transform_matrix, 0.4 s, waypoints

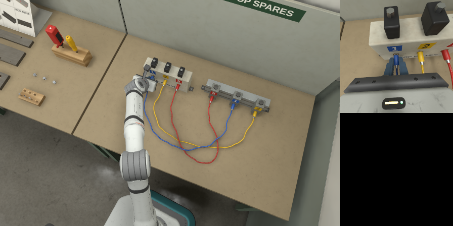R 701 340 68, 66 6 -75, 10 -99 0, 13. Camera 185 -40 1250, 31 17 -93, 46 -89 0
matrix: 0.747 0.102 0.657 0.701 0.079 -0.995 0.064 0.340 0.660 0.004 -0.751 0.068; gripper: 0.013

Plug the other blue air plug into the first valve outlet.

matrix: 0.727 0.104 0.679 0.718 0.079 -0.995 0.067 0.342 0.682 0.005 -0.731 0.068; gripper: 0.000
